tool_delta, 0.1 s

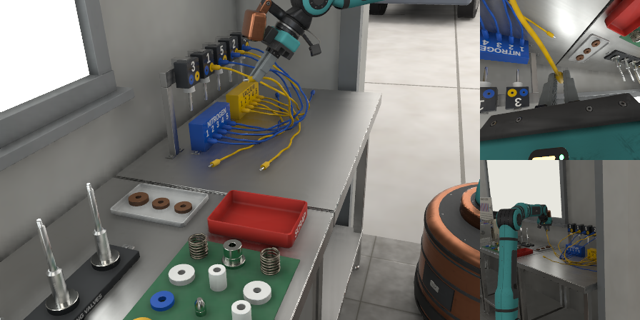R 24 312 1112, -62 76 -18, 28 -1 -96, 13. Camera 1349, -2 44 90, 100 6 0

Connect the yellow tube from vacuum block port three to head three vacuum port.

R498465497516500517487
